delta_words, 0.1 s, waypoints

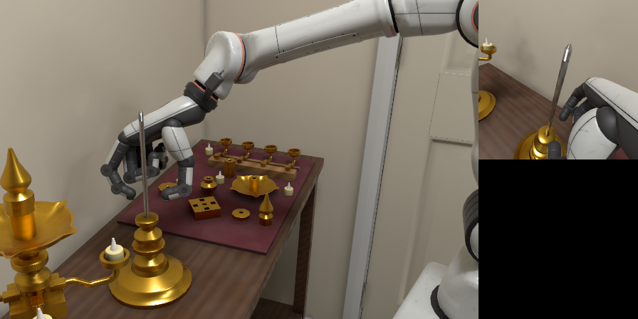R -150 446 794, -3 92 -38, -100 1 9, 26, tips 24 33 154, 24 98 156, 9 63 91, -14 60 81, -31 58 74. Base. Camera 1345, 1 42 91, 100 -2 0

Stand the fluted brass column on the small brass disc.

R up 19 away 13 tipaway 0 close 1t500501500i500501500m500498509r500499503l500499503 B500500500
